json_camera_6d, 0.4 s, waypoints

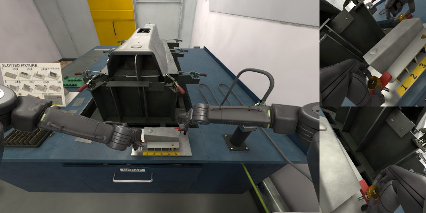R 114 110 643, 0 77 64, -37 -60 71, 12, tips 8 22 91, 15 56 92, 6 38 53, -8 36 47, -18 35 42. L -102 172 572, -1 76 64, -15 64 -76, 11, tips 19 -23 91, 15 -56 92, 5 -38 53, -8 -35 47, -19 -35 43. Base. Head 0 40. Camera 1324, 0 -76 -65
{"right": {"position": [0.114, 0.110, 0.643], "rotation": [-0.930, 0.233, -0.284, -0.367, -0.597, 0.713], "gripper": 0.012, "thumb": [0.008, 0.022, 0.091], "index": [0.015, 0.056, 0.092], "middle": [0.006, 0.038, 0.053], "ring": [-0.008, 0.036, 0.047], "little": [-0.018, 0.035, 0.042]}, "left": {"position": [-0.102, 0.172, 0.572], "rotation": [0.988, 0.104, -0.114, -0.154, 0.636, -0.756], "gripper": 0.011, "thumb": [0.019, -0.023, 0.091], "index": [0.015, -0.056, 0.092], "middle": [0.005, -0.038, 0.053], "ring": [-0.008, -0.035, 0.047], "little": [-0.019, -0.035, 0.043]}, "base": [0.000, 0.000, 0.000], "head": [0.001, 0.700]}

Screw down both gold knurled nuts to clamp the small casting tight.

{"right": {"position": [0.114, 0.111, 0.643], "rotation": [-0.934, 0.226, -0.275, -0.356, -0.600, 0.716], "gripper": 0.015, "thumb": [0.008, 0.021, 0.091], "index": [0.015, 0.057, 0.093], "middle": [0.006, 0.037, 0.053], "ring": [-0.008, 0.035, 0.047], "little": [-0.018, 0.035, 0.042]}, "left": {"position": [-0.102, 0.172, 0.572], "rotation": [0.987, 0.109, -0.119, -0.161, 0.635, -0.755], "gripper": 0.014, "thumb": [0.019, -0.021, 0.091], "index": [0.015, -0.058, 0.093], "middle": [0.005, -0.037, 0.053], "ring": [-0.008, -0.035, 0.047], "little": [-0.018, -0.035, 0.043]}, "base": [0.000, 0.000, 0.001], "head": [0.003, 0.699]}
